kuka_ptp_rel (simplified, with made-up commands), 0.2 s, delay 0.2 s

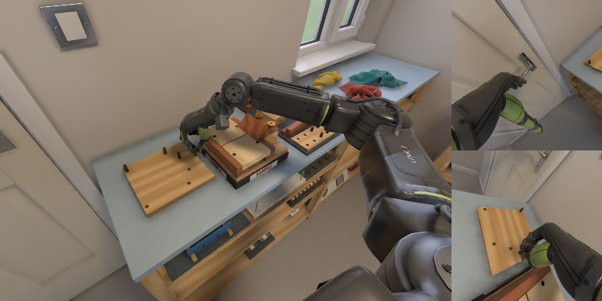R joints 81 51 -78 97 92 -55 -11, 532 -157 104, 4 5 -100, 58 81 6, 2, tips 16 38 124, 24 55 125, 6 56 125, -10 41 61, -22 40 55. L joints 109 64 -72 102 83 -93 36, 480 328 318, 0 0 -100, -100 0 0, 96, tips 15 12 123, 21 -106 124, 4 -106 125, -13 -107 122, -28 -104 102. Torso joints 339. Base. Camera 96 -36 513, 65 -33 -69, -45 -89 0

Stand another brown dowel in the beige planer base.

R: PTP_REL {A1 -1.34, A2 -0.91, A3 -0.50, A4 -0.43, A5 -1.47, A6 1.37, A7 0.45}
R: GRIP(0.2)
R: SET_thumb({thumb_x -0.6, thumb_y -1.1, thumb_z 0.4})
R: SET_middle({middle_x 0.1, middle_y 1.0, middle_z 0.8})
